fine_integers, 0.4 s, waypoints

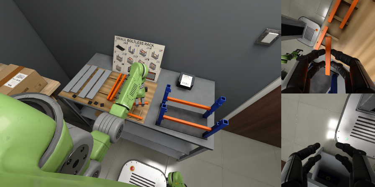R 158 -220 516, -1 -21 -98, -31 93 -19, 40, tips 18 -28 147, 18 28 147, -18 28 147, -18 -28 147. L 477 170 939, -16 -6 -99, 89 43 -17, 11, tips 18 13 146, 18 -14 146, -18 -14 146, -18 13 146. Base. Head 20 55. Camera 100 24 1624, 54 20 -82, 34 -94 0
15780,-22027,51647,4858,-30441,3144,3965,1842,-2787,14667,1842,2778,14691,-1842,2778,14691,-1842,-2778,14691,47705,16982,93893,-16167,-25655,2134,1078,1835,1295,14632,1842,-1383,14601,-1842,-1352,14594,-1842,1335,14627,0,0,0,3478,9582

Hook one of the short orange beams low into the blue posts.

15752,-22021,51661,4858,-30444,3138,4041,1842,-2779,14678,1842,2772,14676,-1842,2772,14676,-1842,-2773,14676,48860,14751,97041,-7407,-30111,2680,0,1835,834,14469,1842,-788,14403,-1842,-874,14416,-1842,774,14405,-3,9,2,3475,9581
